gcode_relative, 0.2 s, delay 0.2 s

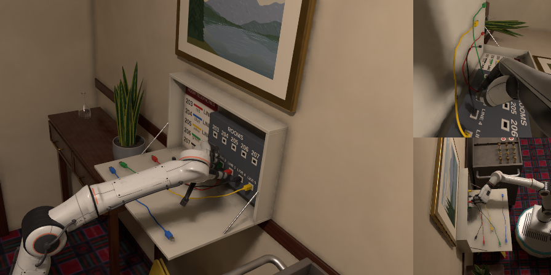R 709 281 100, 80 28 -53, -33 94 1, 0, tips 20 55 177, 23 75 179, 9 62 98, -14 57 87, -30 57 79. Base. Camera 298 -845 821, 27 86 -44, 96 -26 7

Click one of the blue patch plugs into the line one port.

G91 G1 X1.1 Y0.2 Z0.2
M100 (middle) 0.1 0.0 -2.4
M100 (ring) -0.9 0.6 -2.3
M100 (little) -0.3 0.8 -1.9
M100 (base) -0.4 -0.1 0.0
